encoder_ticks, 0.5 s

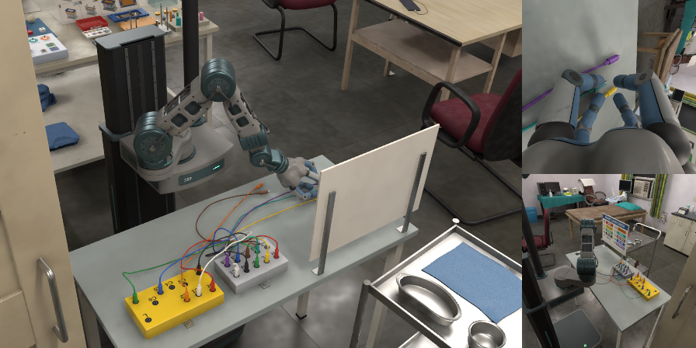R joints 49 -104 37 123 -12 -29 30, 410 328 33, 28 71 -64, 83 16 54, 29, tips 0 -24 157, 24 0 157, 0 24 157, -24 0 157. Torso joints 579. Base. Camera 1520 -892 1289, -60 53 -60, 63 77 5
2609,862,2472,3449,1912,1719,2394,29,0,-24,157,24,0,157,0,24,157,-24,0,157,579,0,0,2048

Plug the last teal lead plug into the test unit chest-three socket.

2606,865,2494,3444,1910,1701,2390,21,0,-19,158,20,0,157,0,20,157,-20,0,157,579,0,0,2048
